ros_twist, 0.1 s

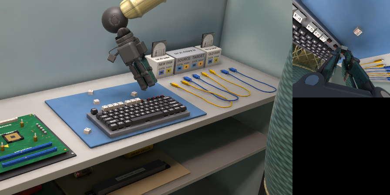R 682 -56 81, -50 -24 -83, 43 -90 0, 15. Base. Camera -138 889 616, 59 -68 -43, -73 -68 8

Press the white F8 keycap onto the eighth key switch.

twist: {linear: {x: -0.032, y: 0.058, z: 0.015}, angular: {x: 0.01, y: 0.05, z: 1.54}}
gripper: {position: 0.008}
cmd_vel: {linear: {x: 0.000, y: 0.000}, angular: {z: 0.00}}
